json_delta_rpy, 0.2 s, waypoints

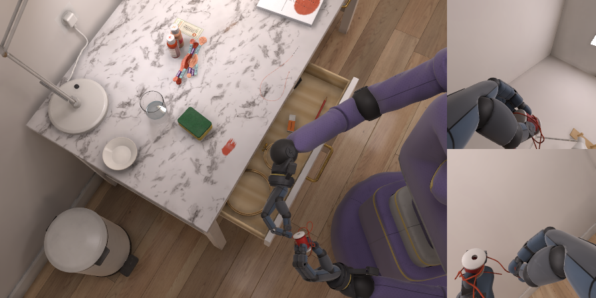R 556 -39 928, -26 96 -13, 96 24 -17, 0, tips 17 40 104, 26 38 106, 7 38 106. L 533 7 977, 24 -89 38, -84 -39 -38, 8, tips 20 -27 105, 26 -51 107, 7 -51 107. Camera 675 90 1976, -2 -34 -94, -97 25 -7

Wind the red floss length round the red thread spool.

{"right": {"position": {"x": -31.2, "y": -3.7, "z": 8.1}, "rotation": {"roll": -1.2, "pitch": -2.4, "yaw": -6.5}, "thumb": {"thumb_x": 5.9, "thumb_y": 33.7, "thumb_z": -23.7}, "index": {"index_x": 0.0, "index_y": -22.9, "index_z": -18.8}, "middle": {"middle_x": 0.0, "middle_y": -12.8, "middle_z": -8.7}}, "left": {"position": {"x": 0.2, "y": 0.1, "z": -0.2}, "rotation": {"roll": 0.1, "pitch": 0.0, "yaw": 0.0}, "grip": 0.00, "thumb": {"thumb_x": -1.7, "thumb_y": -12.9, "thumb_z": -4.2}, "index": {"index_x": 0.0, "index_y": 9.8, "index_z": -4.0}, "middle": {"middle_x": 0.0, "middle_y": 5.8, "middle_z": -2.0}}}
